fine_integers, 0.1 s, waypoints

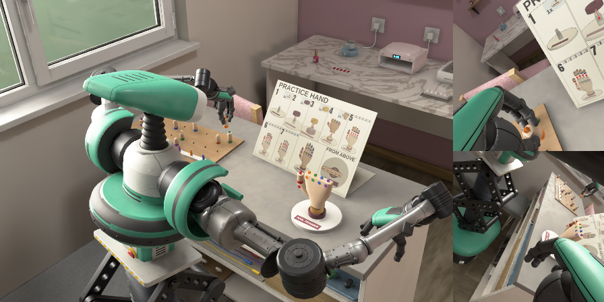R 330 -528 176, 1 0 -100, -6 100 0, 65, tips 15 7 124, 24 87 126, 7 87 125, -10 41 66, -21 39 60. L 511 263 167, 1 0 -100, -96 -29 -1, 11, tips 15 -32 124, 24 -58 125, 6 -58 125, -10 -43 56, -22 -41 51. Base. Camera -523 -998 1037, 54 66 -52, 75 -65 -5
32980,-52845,17553,-1013,31277,34,6541,1460,693,12401,2372,8733,12551,666,8737,12537,-962,4055,6623,-2142,3896,5971,51101,26332,16744,-25199,18646,-27,1077,1479,-3215,12412,2366,-5754,12523,630,-5830,12547,-1003,-4280,5600,-2177,-4138,5080,0,0,0

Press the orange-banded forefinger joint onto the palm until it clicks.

32966,-52851,17540,-1124,31329,141,6509,1467,673,12399,2371,8750,12551,670,8754,12539,-969,4063,6532,-2167,4000,5831,50835,23057,17388,-25404,18374,153,0,1605,-4343,12053,2261,-5283,12374,599,-5239,12308,-1015,-4305,5583,-2138,-4139,5077,-3,-41,1
